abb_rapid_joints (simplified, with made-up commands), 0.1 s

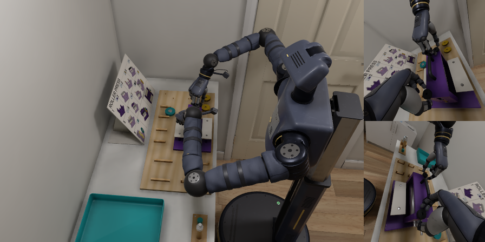R joints 77 75 -88 113 102 -49 -35, 454 -262 968, 0 -1 -100, 42 91 -1, 32, tips 15 23 125, 23 70 126, 6 71 125, -10 39 64, -22 39 57. L joints 71 19 -81 102 60 -61 22, 481 -87 969, 0 0 -100, -49 87 0, 18, tips 15 -24 124, 15 -70 125, 6 -43 73, -10 -41 64, -22 -40 57. Torso joints 736. Base. Camera 293 947 2147, 14 -67 -73, -98 -20 0
T_ROB_R: MoveAbsJ [76.7,74.9,-88.0,113.3,102.5,-49.3,-34.8], v10, fine, tool0;
T_ROB_R: g_MoveTo 32.3;
T_ROB_R: Set_thumb [15.3,23.2,124.8];
T_ROB_R: Set_index [23.5,70.4,125.8];
T_ROB_R: Set_middle [6.3,70.7,125.4];
T_ROB_R: Set_ring [-9.6,39.2,64.0];
T_ROB_R: Set_little [-21.7,39.3,56.8];
T_ROB_L: MoveAbsJ [71.4,19.1,-81.3,101.8,59.8,-60.9,22.5], v10, fine, tool0;
T_ROB_L: g_MoveTo 17.9;
T_ROB_L: Set_thumb [15.2,-23.6,124.4];
T_ROB_L: Set_index [15.2,-70.1,125.1];
T_ROB_L: Set_middle [6.4,-43.0,72.8];
T_ROB_L: Set_ring [-9.8,-41.2,63.7];
T_ROB_L: Set_little [-22.1,-40.4,56.5];
Set_torso [735.8];
Set_base [0.0,0.0,0.0];

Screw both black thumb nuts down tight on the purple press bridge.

T_ROB_R: MoveAbsJ [76.2,69.1,-85.9,104.0,115.6,-62.4,-62.7], v400, fine, tool0;
T_ROB_R: g_MoveTo 30.7;
T_ROB_R: Set_thumb [15.4,24.8,124.8];
T_ROB_R: Set_index [23.5,68.5,125.8];
T_ROB_R: Set_middle [6.3,69.7,125.4];
T_ROB_R: Set_ring [-9.6,40.2,65.7];
T_ROB_R: Set_little [-21.1,39.1,59.1];
T_ROB_L: MoveAbsJ [66.0,15.1,-77.3,105.6,41.4,-76.4,48.7], v300, fine, tool0;
T_ROB_L: g_MoveTo 11.3;
T_ROB_L: Set_thumb [15.2,-28.7,124.4];
T_ROB_L: Set_index [15.2,-66.1,125.1];
T_ROB_L: Set_middle [6.4,-43.3,73.8];
T_ROB_L: Set_ring [-9.8,-40.3,66.0];
T_ROB_L: Set_little [-21.2,-39.5,59.7];
Set_torso [735.0];
